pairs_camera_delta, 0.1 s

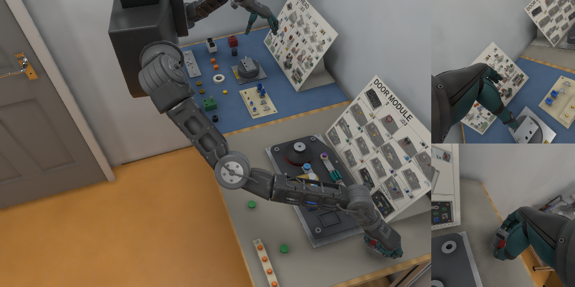R 500 314 1064, 8 63 77, 82 40 -42, 50, tips 15 14 124, 23 79 126, 6 79 125, -10 40 62. L 191 -472 1466, 8 64 77, -99 -2 13, 96, tips 15 12 123, 21 -106 124, 4 -106 125, -13 -107 122. Base. Camera 1097, -8 -63 -77

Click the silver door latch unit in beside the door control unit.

R: position x=-17 y=-22 z=-11 rotation rx=+0.5 ry=-3.7 rz=-5.4 grip=-15 thumb thumb_x=+3 thumb_y=+39 thumb_z=-12 index index_x=-2 index_y=-22 index_z=-5 middle middle_x=+0 middle_y=-22 middle_z=-7 ring ring_x=+0 ring_y=+0 ring_z=-2 | L: position x=+0 y=+0 z=+0 | base forward=+0 left=+0 turn_left=+0.0
